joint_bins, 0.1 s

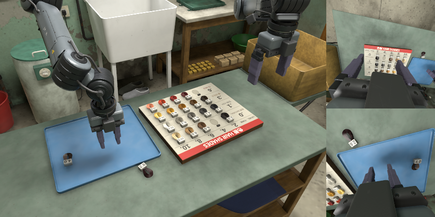R joints -24 35 0 100 -62 -54 76, 240 -369 877, 0 0 -100, -6 -100 0, 38. L joints 4 0 -30 111 5 -115 25, 389 63 1082, 0 0 -100, 0 -100 0, 94. Torso joints 658. Base. Camera 821 -481 1461, -70 35 -62, 45 89 1

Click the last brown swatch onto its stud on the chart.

123 133 135 123 131 138 123 103 128 128 128 128 128 128 128 255 128 128 128 128
